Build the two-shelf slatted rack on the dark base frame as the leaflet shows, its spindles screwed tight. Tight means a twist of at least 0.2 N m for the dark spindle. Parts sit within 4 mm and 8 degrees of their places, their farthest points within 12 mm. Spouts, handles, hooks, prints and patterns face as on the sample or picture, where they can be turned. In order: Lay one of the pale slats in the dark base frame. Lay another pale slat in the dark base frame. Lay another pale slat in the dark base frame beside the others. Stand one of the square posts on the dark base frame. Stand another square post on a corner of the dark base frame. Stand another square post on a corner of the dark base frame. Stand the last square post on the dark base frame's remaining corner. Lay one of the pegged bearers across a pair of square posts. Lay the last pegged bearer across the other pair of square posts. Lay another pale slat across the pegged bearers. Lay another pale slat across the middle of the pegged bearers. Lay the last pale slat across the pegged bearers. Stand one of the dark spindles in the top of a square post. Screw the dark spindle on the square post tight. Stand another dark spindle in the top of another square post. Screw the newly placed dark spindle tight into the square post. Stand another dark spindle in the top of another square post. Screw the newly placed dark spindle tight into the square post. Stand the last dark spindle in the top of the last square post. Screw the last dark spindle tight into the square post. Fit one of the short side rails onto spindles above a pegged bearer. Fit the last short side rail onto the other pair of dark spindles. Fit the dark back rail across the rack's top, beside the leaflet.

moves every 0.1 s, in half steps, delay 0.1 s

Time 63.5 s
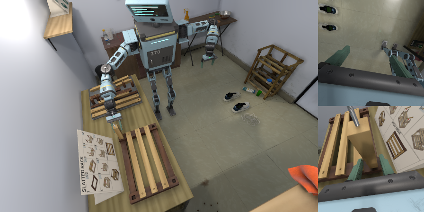C550 R396741396524559423406496467045e368680509 L602739569500600500405500470110e618669643

R438502608504486535500
R433514615505484543500
R429514616507482548500
R427512616507480548500
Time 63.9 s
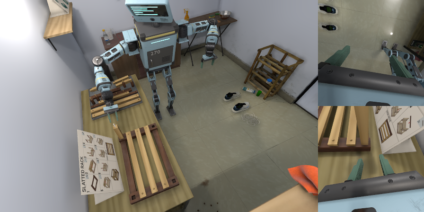C550 R384742417516566427413474458045e355674522 L602739569500600500405500470110e618669643

R425512615509480546500
R427514616511480544497
R427514616511478544500
R425512615513476545500
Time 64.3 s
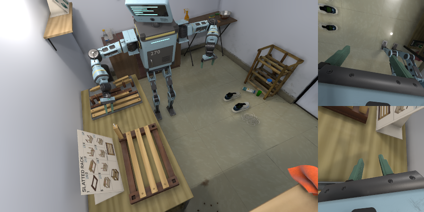C550 R368744443502574433433451444042e344667540 L602739569500600500405500470110e618669643

R425512615515476545500e476466585
R427512616515476543500e482466584
R429512614518476541500e490464577
R427512616520476540500e497458568
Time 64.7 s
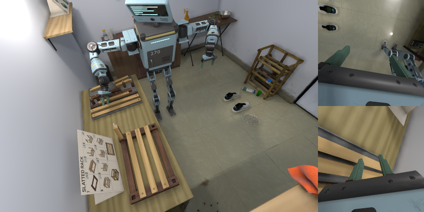C550 R353746468489580440463441428042e339660559 L602740569500600500405500470110e618669643

R427510616520476538500e502452565
R427510616522476538500e505452559
R427510616525476536500e508452550
R427510616525474534500e511452544
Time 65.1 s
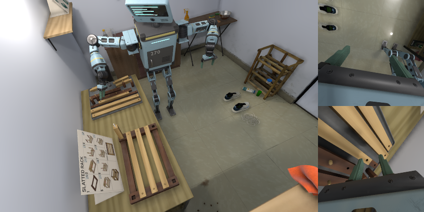C550 R335748497473584452498450414042e339647576 L602739569500600500405500470110e618669643

R429510616527474533500e514456537
R429510616527476533500
R429508614529476533500
R429508614529476531500
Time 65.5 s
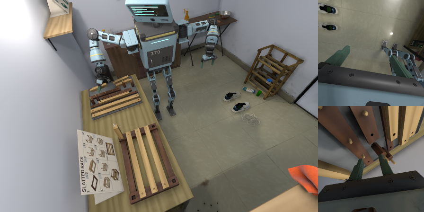C550 R321750519462584461522468408042e342640582 L602740569500600500405500470110e618669643

R432508609530476527500
R438506597526480525500e507490521
R451506575521484520500e505498521
R467504553514488514500
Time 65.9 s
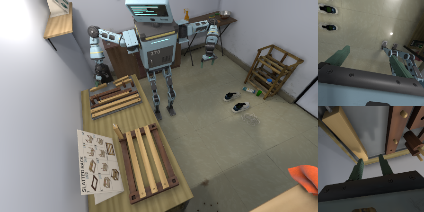C550 R307751542451583472542494409042e344635587 L602739569500600500405500470110e618669643

R483502528509494508500
hold
hold
hold
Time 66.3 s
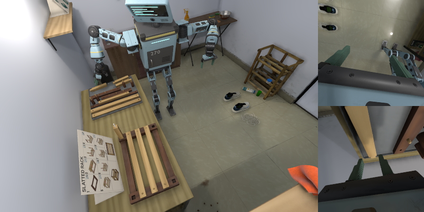C550 R304751547449582474546501411042e345635589 L602740569500600500405500470110e618669643

hold
R502516500500500500497
R502534498
R500546498
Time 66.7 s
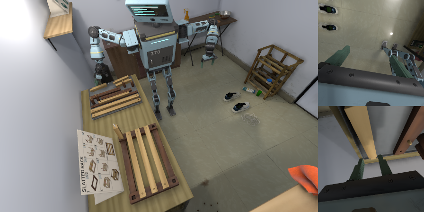C550 R305753547449582475546501411039e344636588 L602740569500600500405500470110e618669643

R500546500
R500536500
R500524500
R500514500
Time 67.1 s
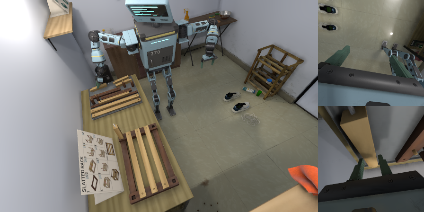C550 R305762547449582474546501411039e341645587 L602740569500600500405500470110e618669643

hold
hold
R502500500500500500461
hold
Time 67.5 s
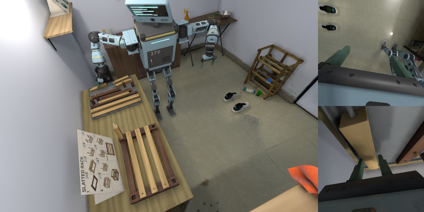C550 R305763547449582474546501411032e341646586 L602740569500600500405500470110e618669643

hold
hold
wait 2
R500466502
R502432500500500498500
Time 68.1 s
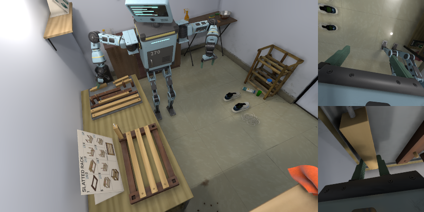C550 R305761547449582474546501411031e342644587 L602740569500600500405500470110e618669643

R514410490495504493500e528418515
R530408475488512488500e534420516
R556432454478522476500e528442513
R580464434469528465500e514476512
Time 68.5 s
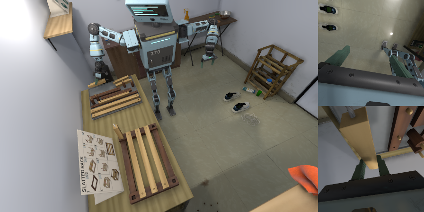C550 R312743541455584471537488408031e348628589 L602740569500600500405500470110e618669643

R592480422464532460500
R594484418462534457500
R596484418465534456500
R599484417465534456500
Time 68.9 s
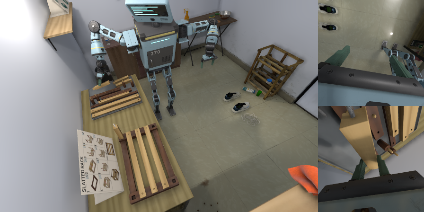C550 R332739523473586457504456410031e348630593 L602740569500600500405500470110e618669643

R603484411467534456500
R608484408471534455500e477574506
R608482410475530453500e475580490
R608482410477528454500e474582474
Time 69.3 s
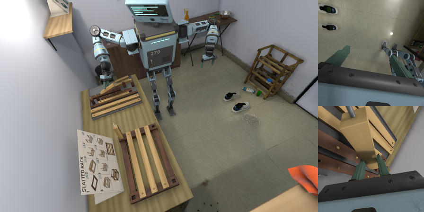C550 R352737506486582444470443424031e344641595 L602740569500600500405500470110e618669643

R608484410481526454500e475582453
R608486410483524455500e478578436
R607486412487520457500e485570419
R607484412488520460500e492560401
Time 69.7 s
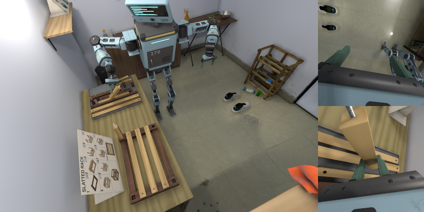C550 R375733486501575434437449441031e339658585 L602739569500600500405500470110e618669643

R607486412490518462500
R607486412490516464500
R605490412493514466500
R605490412495514467500
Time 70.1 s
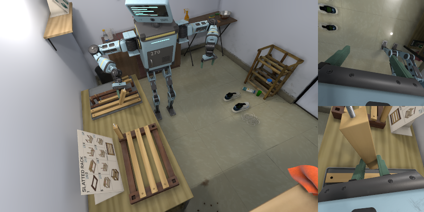C550 R401731464513568428417468455031e340668553 L602739569500600500405500470110e618669643

R605490414495512471500
R605490414496510473500e559482372
R605492414498508475500
R603492413497506479500
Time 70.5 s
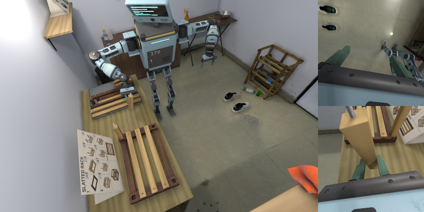C550 R421729447520563425409483462031e349666530 L602739569500600500405500470110e618669643

R605496416499506484500
R605496414498504486500
R603496413498504488500e598502421
R600500417500504488500e603502429
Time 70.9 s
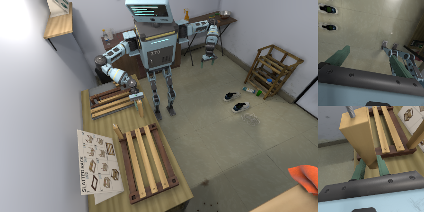C550 R444728428524559423406494465031e367665508 L602740569500600500405500470110e618669643

R589514427500502490500e596514445
R570534440501502492500
R540544464501502494500
R514548486
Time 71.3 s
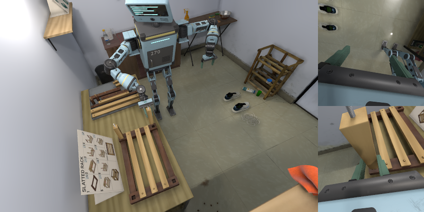C550 R462733413527558423405500467031e388668495 L602740569500600500405500470110e618669643

R500532498
hold
hold
hold
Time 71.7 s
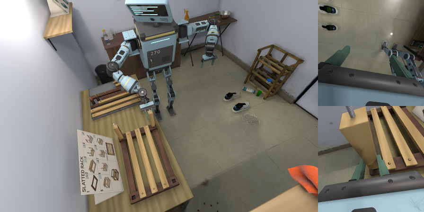C550 R463738412527558423405501468031e391672494 L602740569500600500405500470110e618669643

R498506500
R498512500
R500514500
R500516502
R500522502504500501500
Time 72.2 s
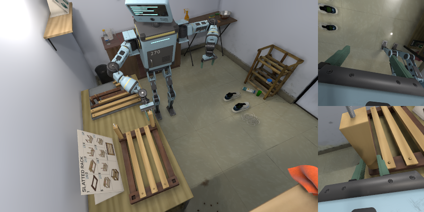C550 R463740412527558423405501468031e392674494 L602740569500600500405500470110e618669643

R497530506508502501500
R497532506
hold
hold
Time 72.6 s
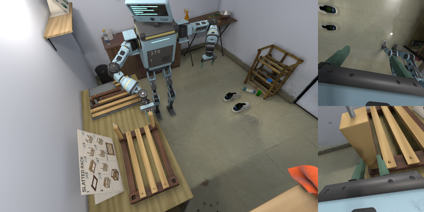C550 R463742412526557422405501469031e392675494 L602740569500600500405500470110e618668643

hold
R495538505e509500495
R495548505510498504500e513506494
R495556505
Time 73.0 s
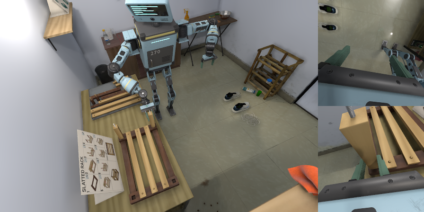C550 R463742412526557422405501469031e392675494 L602740570500600500405500470110e618668643

R495564505512500504500
R495566507514502504500
R494562509515500505500
R494554509515500505500
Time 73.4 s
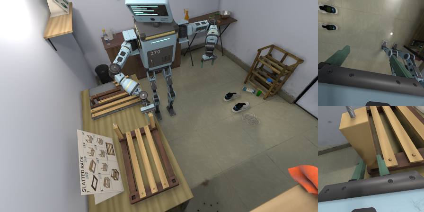C550 R463747412526557422405501469031e394678494 L602740570500600500405500470110e618669643

R494552509
R495542507512500504500
R497530506508500503500
R497518504504498503500
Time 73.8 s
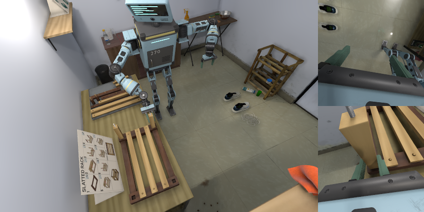C550 R463747412526558423405501469031e394678494 L602740570500600500405500470110e618669643

R500508502502498500500
R500504502
R500504502500498500500
hold
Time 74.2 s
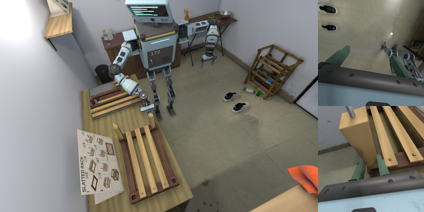C550 R463747412526558423405501468031e393678494 L602740569500600500405500470110e618669643

hold
R500504500500500500510
R500502500500500500513
hold
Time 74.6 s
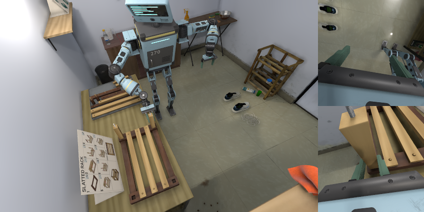C550 R463747412526558423405501468038e393678494 L602739569500600500405500470110e618669643

R497496504
R490484523e479482505
R480470547502500498500e457472513
R462472571514504488500e428472529
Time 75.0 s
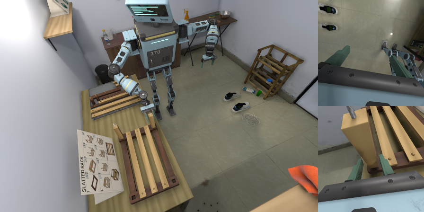C550 R462745414527558423405501468044e391677495 L602739569500600500405500470110e618669643

R443482588528508476500e410472544
R430494596542510466500e402472557
R426498597549512461500e402472567
R425504599551514462500e409478574
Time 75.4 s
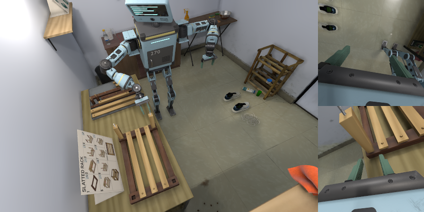C550 R451740432533566432405521475044e373670504 L602739569500600500405500470110e618668643

R428504598550516466497e419478578
R430502594551516470500
R433502590551516474500
R430500592553518474500
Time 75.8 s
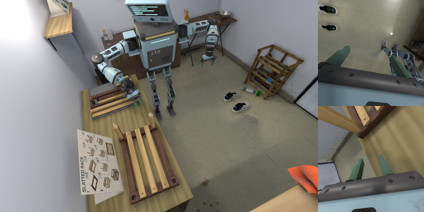C550 R435740452545577454413550499041e355666521 L602739569500600500405500470110e618668643

R426498597556520477500
R423496601560520479500
R423496603561520484500
R423494603561520486500
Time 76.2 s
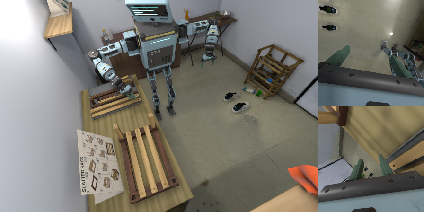C550 R420739473553582479426558534041e344666540 L602739569500600500405500470110e618669643

R421496603562520490500
R419496602564520494500
R419494600563520498500e488500563
R422492597561520502500e494500552
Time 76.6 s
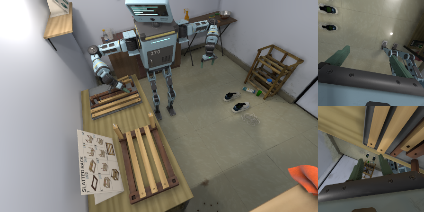C550 R403737495559580507438540567041e339667557 L602740569500600500405500470110e618669643

R427492589558518503500e495496542
R440494573548512504500e498496528
R457494552534508503500
R475500530522506504500
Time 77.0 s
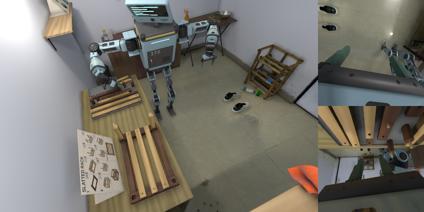C550 R387735516561572532448506585041e338666568 L602739569500600500405500470110e618669643

R490498511
hold
hold
hold
B496500500
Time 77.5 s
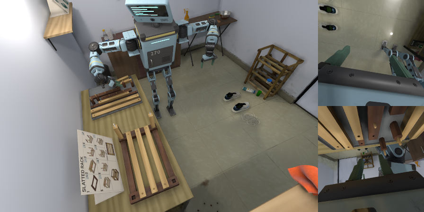C550 R385735518561571535450500586041e338665568 L602740569500600500405500470110e618669643

B484499500
B468498500
B454498500
B446498501
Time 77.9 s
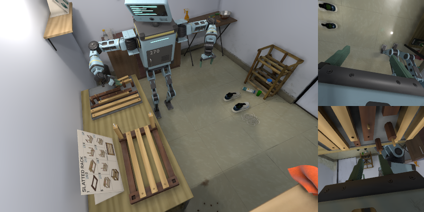C550 R382735526561571536450500586041e335665574 L599740577500600501405500470110e615669649

B444497501
B447497501
B455498500
B468498500
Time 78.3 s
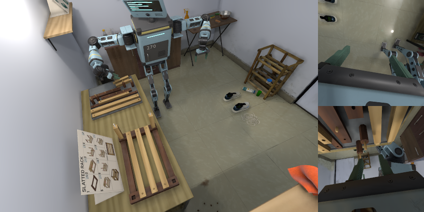C550 R374735549561571535450500586041e327665596 L591739600500600500405500470110e607669672

B484499500
hold
hold
hold
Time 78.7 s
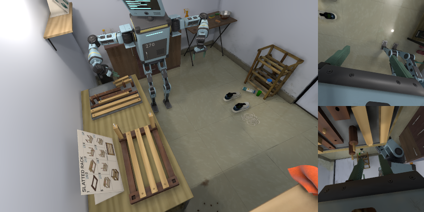C550 R372735554561571535450500586041e324665604 L589740606500600500405500470110e604669680

hold
hold
hold
hold
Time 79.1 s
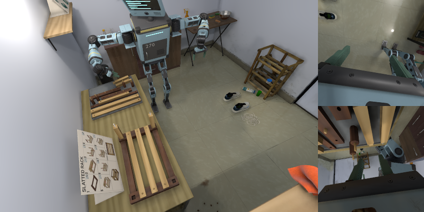C550 R371735555561571535450500586041e324665604 L589739606500600500405500470110e604669680

hold
hold
R500504502
R500526502
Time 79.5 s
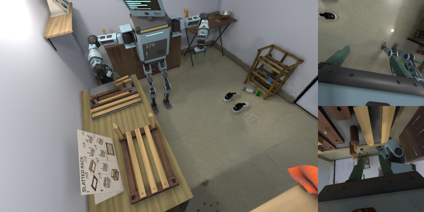C550 R371735555561571535450500586041e324665604 L589740606500600500405500470110e604669680

R500550502502502500500
R500568502
R498576502
R500564502
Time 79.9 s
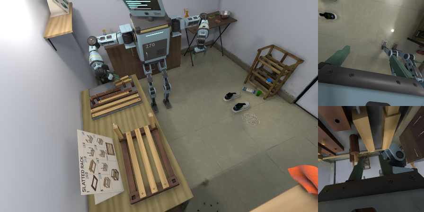C550 R371747555561571536450499587041e324666600 L589740606500600500405500470110e604669680

R500544500
R500522500
hold
hold
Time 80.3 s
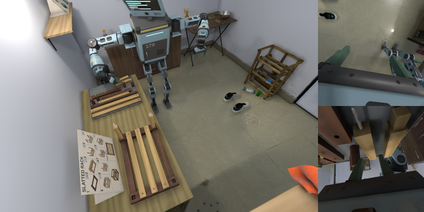C550 R371755555561571536450499587041e325667593 L589740606500600500405500470110e604669680

hold
R500478500
R502454500500500500495e495500532
R514434504500492500500e494498538
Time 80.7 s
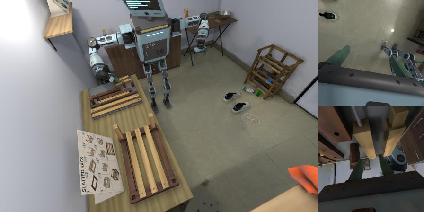C550 R371750555561571535450499587040e325666597 L589740606500600500405500470110e604669680

R527426508500484500500e496494526
R535430512500478500500e498494512
R536444514500476500500e500498500
R531458511500480500500e501500494
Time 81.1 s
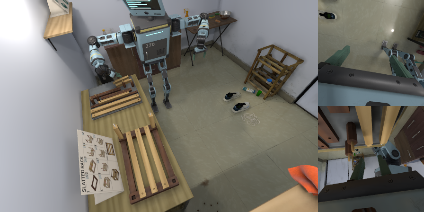C550 R377737557556571542440500580036e324666600 L589740606500600500405500470110e604668680

R523470508500486498500
R512484504
hold
R500500500500500500500
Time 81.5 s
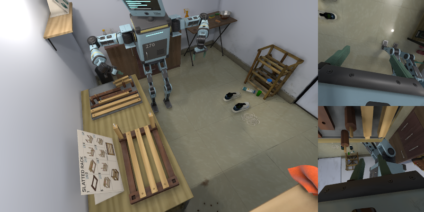C550 R381731558553571547433500575036e325666599 L589740606500600500405500470110e604669680

hold
B501500499
B508501489
B519503472
B530505455
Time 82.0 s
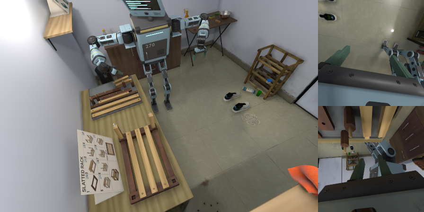C550 R380731559554571545435501576036e325666600 L588739602500600500404500472110e605669678

B537506446
B537506447
B531505456
B519503472
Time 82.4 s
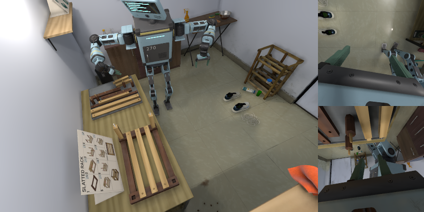C550 R377732558560571537447500585036e327666608 L589740568500600500401500487110e616669643

hold
hold
hold
hold
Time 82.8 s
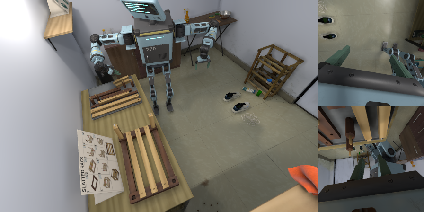C550 R375731559561571535450500587036e328666610 L588739563500600500400500490110e618669632

hold
hold
hold
hold
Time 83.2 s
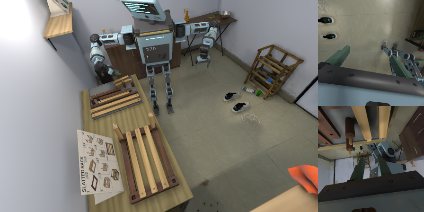C550 R375732558561571535450500587036e328666610 L588740562500600500400500490110e618669632

hold
hold
R495530495
R489562490500500500505
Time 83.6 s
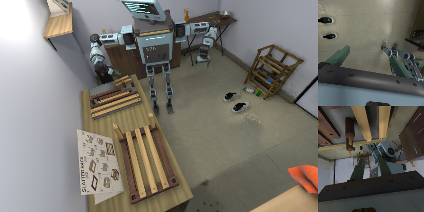C550 R375732558561571535450500587036e328666610 L588740562500600500400500490110e618669632

R486584488
R484590485
R486576488502502500500
R489554492
